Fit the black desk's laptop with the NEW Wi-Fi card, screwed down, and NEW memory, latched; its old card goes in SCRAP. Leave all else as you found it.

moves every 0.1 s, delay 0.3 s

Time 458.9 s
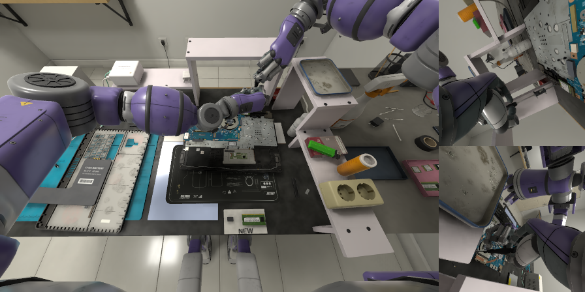C563 R526576352447583519468502405005t514539623i523561625m506558624r490542556e577528301 L528592353530515594405505530006t517469607i519440609m506455564r490458556e424553300 E500563

R498504497500543501500e531489469 Lt500499500r500501505
R498504497501541501500
R498504497501535501500t505518493i499490497r500501500 Lm500500501
R498503498500526501500e502475494 Le499500500
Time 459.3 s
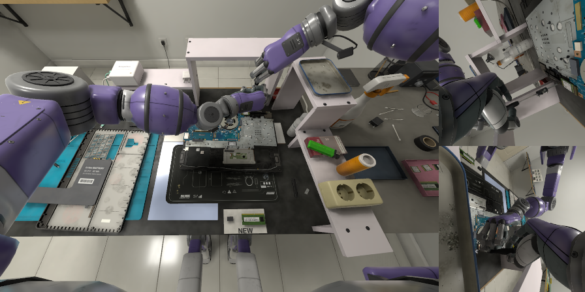C563 R527576351471582549416502446005t513539623i523560624m506558623r490542556e599526285 L528591353530515594405505530009t517470606i518436608m506456572r490459563e424552301 E500563

R498503499500521501500
R498504498500520501500e495479501
R498504498500519501500e497495502
R498504498499522500500e501513503
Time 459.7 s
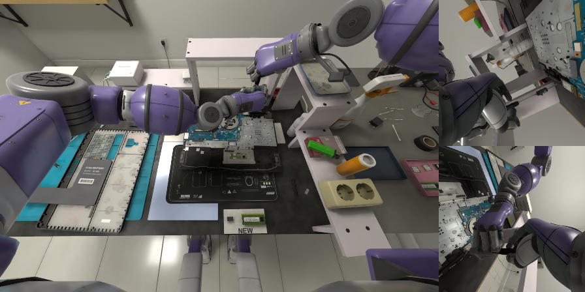C563 R527576351493581558401502486005t513539623i524560625m506558623r490543556e604517279 L528591353530515594405505530008t517470607i518436608m506456574r490459565e424552301 E500563

R498504499499528499500t506518492m500495498
R499504501500533500500
R497504502501538500500
R497503502501544500500e468509532
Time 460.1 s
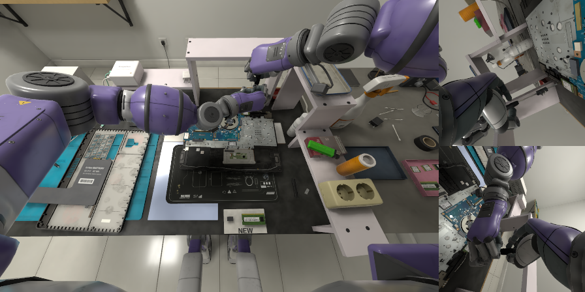C563 R527576350513582556402501521005t513539623i524560625m506558623r490543556e604514279 L528591353530515594405505529008t517470607i518436608m506456574r490459565e424553301 E500563

R497503502501547500500 Le501497502
R497503503501549500500
R497503503501548500500
R498503503500548500500t507518493e447509527
